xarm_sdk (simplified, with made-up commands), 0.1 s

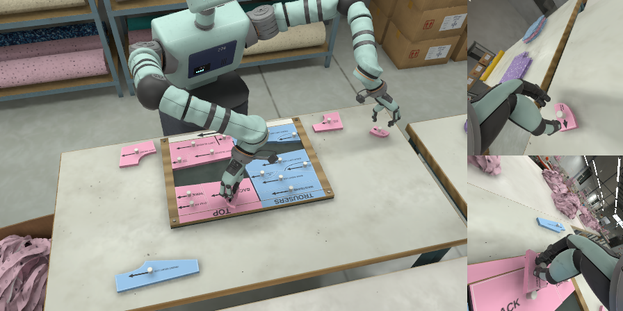R 628 -189 65, 0 -5 -100, 32 -95 5, 6, tips 13 29 104, 20 45 105, 6 49 106. L 615 417 52, 0 0 -100, -77 -64 0, 38, tips 12 -14 104, 20 -65 105, 5 -65 105. Base. Camera 1198 -485 990, -57 31 -76, 49 87 -1
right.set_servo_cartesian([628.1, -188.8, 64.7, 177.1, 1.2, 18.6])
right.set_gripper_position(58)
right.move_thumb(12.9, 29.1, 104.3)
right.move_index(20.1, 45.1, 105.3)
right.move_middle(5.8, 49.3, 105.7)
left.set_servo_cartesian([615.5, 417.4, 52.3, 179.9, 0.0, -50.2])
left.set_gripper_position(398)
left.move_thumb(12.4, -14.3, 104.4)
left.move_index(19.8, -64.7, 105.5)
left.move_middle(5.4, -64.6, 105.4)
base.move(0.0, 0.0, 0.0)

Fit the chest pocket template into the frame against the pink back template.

right.set_servo_cartesian([604.9, -172.1, 64.0, 177.2, 1.5, 0.1])
right.set_gripper_position(0)
right.move_thumb(13.0, 32.0, 103.6)
right.move_index(19.3, 44.1, 104.4)
right.move_middle(5.7, 47.5, 105.1)
left.set_servo_cartesian([615.5, 417.2, 52.4, 179.9, 0.0, -50.2])
left.move_thumb(12.5, -14.1, 104.4)
left.move_index(19.8, -64.7, 105.4)
left.move_middle(5.4, -65.1, 105.3)
